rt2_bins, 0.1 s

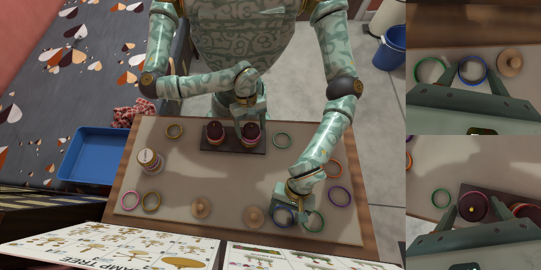R 448 60 93, 38 18 -91, 42 -91 0, 78. L 714 174 25, 41 -11 -91, -26 -96 0, 68. Base. Camera 829 23 785, -45 -17 -88, -13 98 -12

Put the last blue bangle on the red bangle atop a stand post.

0 128 128 136 128 128 128 75 127 127 134 128 128 128 110 128 128 128
